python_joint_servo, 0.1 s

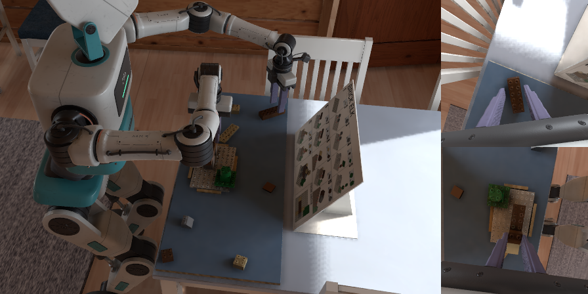R joints 94 6 -95 96 -86 85 6, 383 47 120, 0 0 -100, -99 11 0, 31. L joints 86 28 -97 48 -87 81 -135, 616 289 53, 0 0 -100, 43 -90 0, 46. Torso joints 296. Base. Camera 438 -1028 1224, -1 68 -73, 100 3 1
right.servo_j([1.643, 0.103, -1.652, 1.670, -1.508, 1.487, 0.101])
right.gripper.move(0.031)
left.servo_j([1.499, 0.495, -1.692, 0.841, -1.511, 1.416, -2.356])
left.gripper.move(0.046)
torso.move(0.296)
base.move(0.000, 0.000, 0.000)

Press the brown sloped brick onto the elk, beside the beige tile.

right.servo_j([1.639, 0.102, -1.655, 1.672, -1.512, 1.483, 0.103])
right.gripper.move(0.000)
